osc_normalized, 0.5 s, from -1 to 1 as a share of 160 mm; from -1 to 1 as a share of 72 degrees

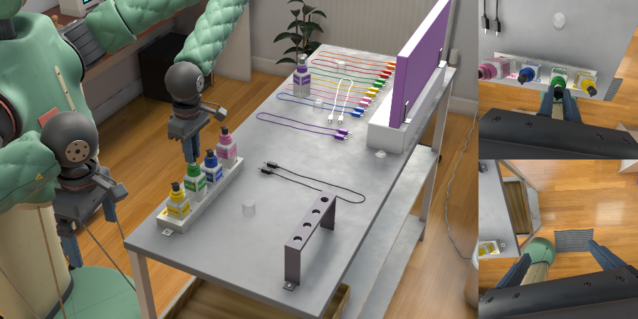R 524 -444 287, 0 0 -100, 0 -100 0, 110. L 511 9 156, -1 0 -100, -22 -98 0, 17. Base. Camera 1051 -1091 998, -29 76 -58, 95 32 -4

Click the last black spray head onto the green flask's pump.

[-0.003, 0.001, 0.002, 0.000, 0.000, 0.000, -1.00, -0.005, -0.001, -0.081, -0.004, -0.003, -0.004, 0.42, 0.000, 0.000, 0.000]
